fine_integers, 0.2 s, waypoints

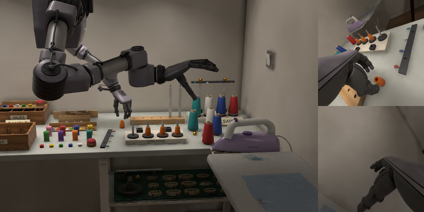R 506 -353 419, 80 -19 -57, 58 4 81, 96, tips 15 -12 123, 26 105 124, 5 106 125, -16 106 122, -40 102 103. L 234 453 72, 0 0 -100, -71 70 0, 46, tips 15 -16 124, 23 -77 125, 5 -77 125, -11 -40 66, -27 -38 59. Base. Camera 213 -1674 704, 10 96 -26, 99 -10 1
50576,-35346,41864,16348,15467,6509,9600,1501,-1207,12306,2592,10545,12443,500,10635,12531,-1610,10621,12173,-3973,10204,10317,23420,45338,7175,12107,-28982,34,4560,1514,-1639,12413,2319,-7693,12539,500,-7706,12526,-1132,-4024,6601,-2714,-3803,5923,0,0,0

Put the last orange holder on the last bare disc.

50585,-35339,41871,16357,15472,6532,9600,1499,-1201,12307,2591,10539,12445,500,10631,12533,-1610,10615,12175,-3972,10200,10320,23386,45338,6255,12090,-28995,-49,4609,1514,-1559,12441,2308,-7667,12535,500,-7710,12522,-1135,-4031,6622,-2745,-3813,5885,2,3,0
